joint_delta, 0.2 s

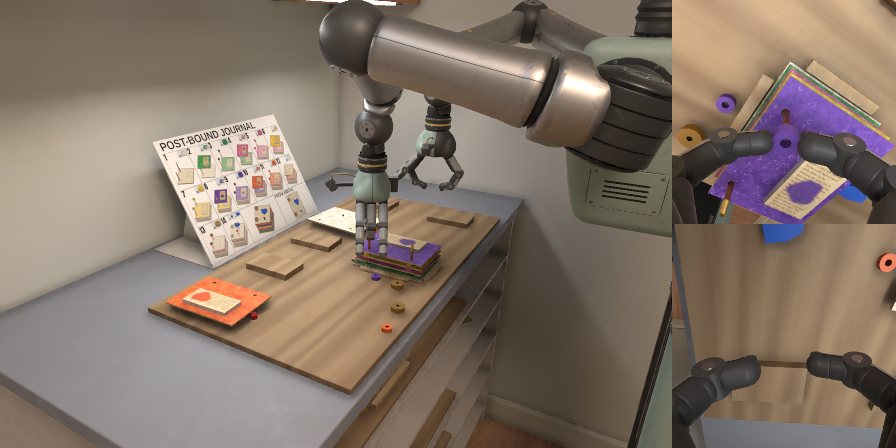R joints 116 42 -115 121 -74 12 158, 452 -199 992, 0 0 -100, 99 16 0, 28, tips 0 -24 129, 23 101 130, 0 22 131, -23 102 129. L joints 106 14 -113 100 -69 12 -66, 499 38 944, -1 0 -100, 48 -88 -1, 14, tips 0 18 128, 23 -91 138, 0 -14 130, -23 -91 138. Torso joints 749. Base. Camera 49 948 1373, 47 -80 -37, -86 -51 1

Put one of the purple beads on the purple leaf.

Rt500500500i500502499m500500500r500500500 L486498492494508487497486t500498500i500499499m500502499r500500499 B500500500
